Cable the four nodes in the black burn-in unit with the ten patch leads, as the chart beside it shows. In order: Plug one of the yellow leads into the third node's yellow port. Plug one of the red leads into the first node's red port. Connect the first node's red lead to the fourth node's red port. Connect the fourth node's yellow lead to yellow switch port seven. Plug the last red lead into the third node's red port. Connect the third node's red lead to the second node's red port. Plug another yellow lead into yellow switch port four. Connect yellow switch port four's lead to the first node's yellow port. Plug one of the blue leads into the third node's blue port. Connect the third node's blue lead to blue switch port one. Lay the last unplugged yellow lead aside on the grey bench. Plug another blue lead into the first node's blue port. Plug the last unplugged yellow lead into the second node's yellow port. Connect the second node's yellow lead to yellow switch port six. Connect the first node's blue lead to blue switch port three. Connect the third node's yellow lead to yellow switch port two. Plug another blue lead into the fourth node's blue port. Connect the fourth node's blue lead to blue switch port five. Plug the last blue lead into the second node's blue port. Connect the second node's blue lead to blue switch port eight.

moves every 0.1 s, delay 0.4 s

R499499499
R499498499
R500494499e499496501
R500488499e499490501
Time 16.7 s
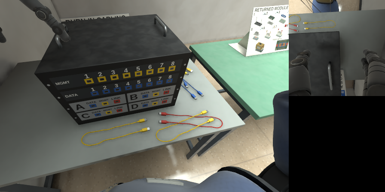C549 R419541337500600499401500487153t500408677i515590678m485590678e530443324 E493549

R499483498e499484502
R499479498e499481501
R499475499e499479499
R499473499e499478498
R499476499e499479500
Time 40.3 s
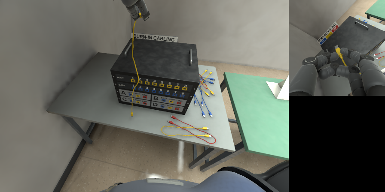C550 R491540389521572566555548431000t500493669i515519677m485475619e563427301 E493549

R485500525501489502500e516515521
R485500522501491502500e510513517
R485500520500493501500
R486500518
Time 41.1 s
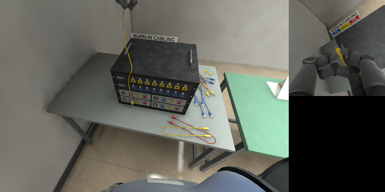C550 R476540415498574567570549448000t500493669i515519677m485475619e572438319 E493549

hold
R499499498
hold
hold
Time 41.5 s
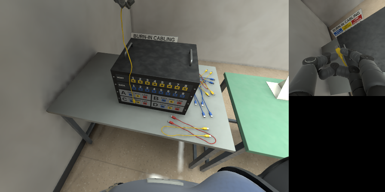C550 R473540420498574567570549448000t500493669i515519677m485475619e570440322 E493549

hold
hold
R498498498
hold
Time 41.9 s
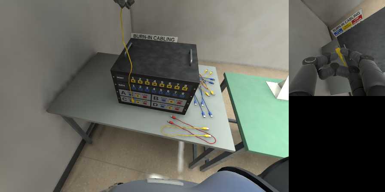C550 R473540420497574567570549449000t500493669i515519677m485475619e570440322 E493549

hold
R499499498
hold
B499500500
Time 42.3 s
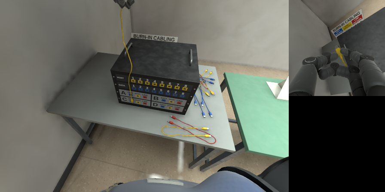C550 R473540420497574567570549449000t500493669i515519677m485475619e570440322 E493549

B497504498
B493511494
B487519490
B482527486
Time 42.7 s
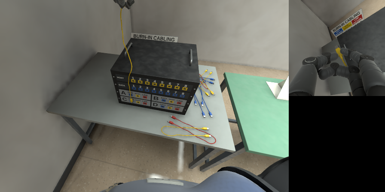C550 R473540420497574567570549449000t500493669i515519677m485475619e570440322 E493549

B478534483
B474540480
B470546477
B467551474
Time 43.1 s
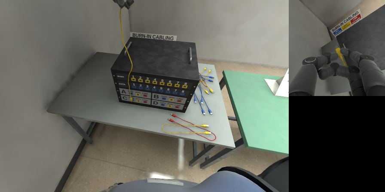C550 R472540419497574567570549449000t500493669i515519677m485475619e569440322 E493549

B465554472
B464557471
B463559470
B461560469
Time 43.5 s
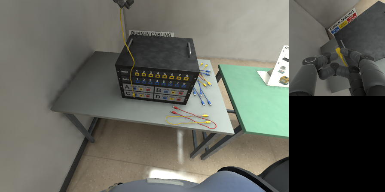C550 R472540419497574567570549449000t500493669i515519677m485475619e570440325 E493549

B462559470
B463558471
B464555472
B466552473
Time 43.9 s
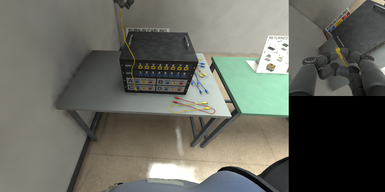C550 R472540420497574567570549449000t500493669i515519677m485475619e571440326 E493549

B469548476
B473542479
B477536482
B481529485
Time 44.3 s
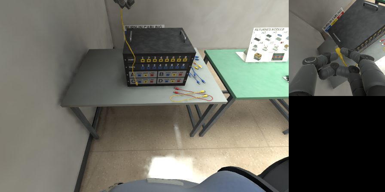C550 R473540420497574567570549449000t500493669i515519677m485475619e571440326 E493549

B486521489
B491514493
hold
hold
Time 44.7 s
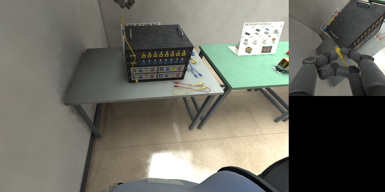C549 R473540420497574567570549449000t500493669i515519677m485475619e571440325 E493549

hold
hold
hold
hold
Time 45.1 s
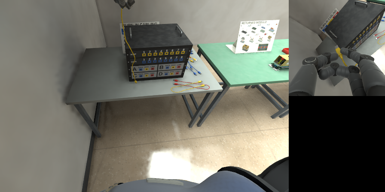C549 R473540420497574567570549449000t500493669i515519677m485475619e571440323 E493549

hold
hold
hold
hold
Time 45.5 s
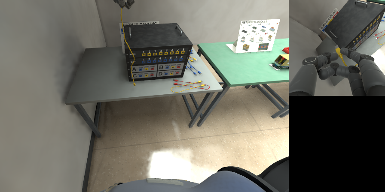C550 R473540419497574567570549449000t500493669i515519677m485475619e570440322 E493549

hold
hold
hold
R496498502501498499500
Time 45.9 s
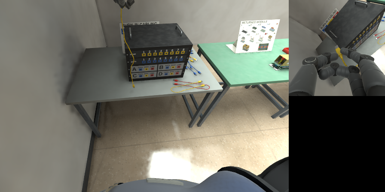C550 R473540420497574567570549449000t500493669i515519677m485475619e570440322 E493549

R493498507501497499500
R489498514
R486498518
R484499520
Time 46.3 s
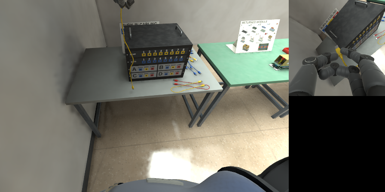C550 R473540420497574567571549449000t500493669i515519677m485475619e570440322 E493549

R483498521501499499500
R483497522502497498500e483507510
R481498524503494498500e484508511
R478498528504493498500e484511513
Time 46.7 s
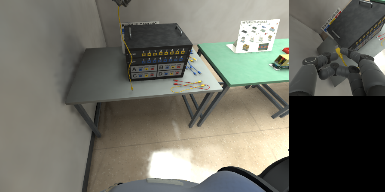C550 R468540427496574567572549451000t500493669i515519677m485475619e566442325 E493549

R475498534505492497500e480514516
R472498538504493497500e474516518
R469498540504494497500e469518518
R468498542504495497500e464520518
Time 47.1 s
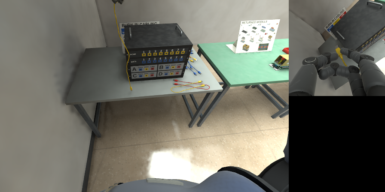C550 R461540437494572569576548456000t500493669i515519677m485475619e559445329 E493549

R468499540504496497500
R473506532504498497500
R478514523505498496500e473527520
R481519516505498496500e481530523
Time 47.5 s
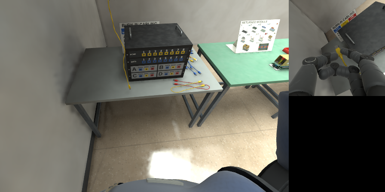C550 R449539455491569571582546466000t500493669i515519677m485475619e547450335 E493549

R484523513504499497500e485533525
R485525510503499497500e486533524
R484524507502498497500e486529519
R486525501e492529520
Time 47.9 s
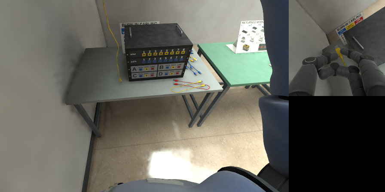C550 R438543468493567574586542471000t500493669i515519677m485475619e533459342 E493549

R489527495501499499500e498528519
R497535489
R502541483
R506543478
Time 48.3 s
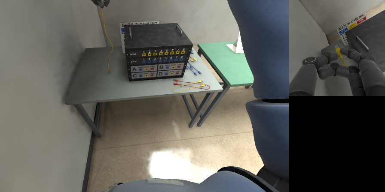C550 R432554472494565576588539474000t500493669i515519677m485475619e528471350 E493549

R509545475
R512544475
R514543475e508512509
R516542475
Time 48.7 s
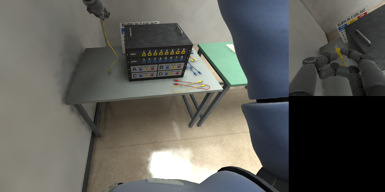C550 R431570468494564576588539474000t500493669i515519677m485475619e529479356 E493549

R519540475
R523540476
R524539478
R526540478e513515509
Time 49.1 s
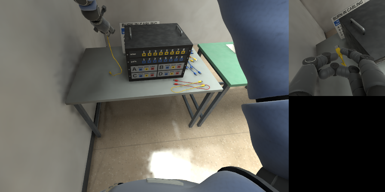C550 R437589457494564577588539475000t500493669i515519677m485475619e534483359 E493549

R529539479e517518511
R531538480e529531518
R533537482e533534518
R535537484e530530514
